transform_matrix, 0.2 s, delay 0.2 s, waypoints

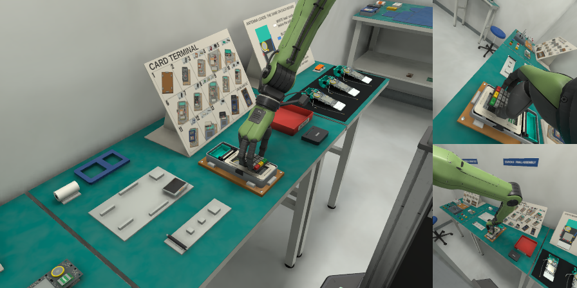R 174 -462 889, 2 0 -100, 100 0 2, 46, tips 16 17 124, 24 77 125, 7 77 125, -10 43 56. Base. Camera 804 -78 1443, -63 -52 -57, -64 77 0
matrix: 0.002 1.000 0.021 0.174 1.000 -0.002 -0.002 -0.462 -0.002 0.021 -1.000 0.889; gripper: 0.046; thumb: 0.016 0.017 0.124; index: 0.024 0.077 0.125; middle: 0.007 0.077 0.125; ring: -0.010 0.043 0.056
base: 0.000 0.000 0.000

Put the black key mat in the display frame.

matrix: -0.009 1.000 0.020 0.168 1.000 0.009 0.006 -0.455 0.006 0.020 -1.000 0.890; gripper: 0.031; thumb: 0.016 0.028 0.123; index: 0.023 0.071 0.125; middle: 0.006 0.071 0.124
